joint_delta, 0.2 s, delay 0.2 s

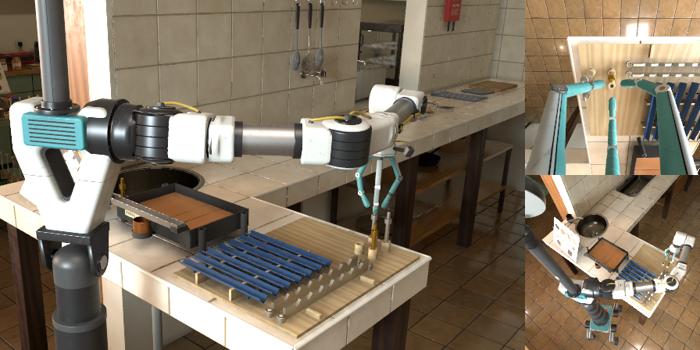R joints 81 83 -75 66 -94 95 43, 449 -659 167, 0 1 -100, -50 86 1, 36, tips 0 -24 200, 22 13 200, -21 12 200. Torso joints 468. Base. Camera -1115 -669 743, 93 20 -31, 21 -98 2

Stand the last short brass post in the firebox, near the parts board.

R466502488501512454500499t500500500i500500500m500500500 B500500500
